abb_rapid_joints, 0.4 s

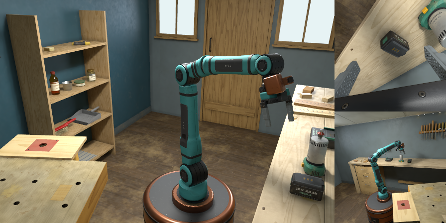R joints -15 -13 92 -3 77 7, 580 123 1177, 41 5 -91, -14 99 -1, 110. Camera 1428 -619 1630, -88 29 -37, 31 95 0
MoveAbsJ [-14.6,-12.9,91.5,-3.2,77.0,6.6], vmax, fine, tool0;
g_MoveTo 110.0;

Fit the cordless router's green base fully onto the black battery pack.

MoveAbsJ [-17.3,-14.3,92.1,-4.0,73.6,8.0], vmax, fine, tool0;
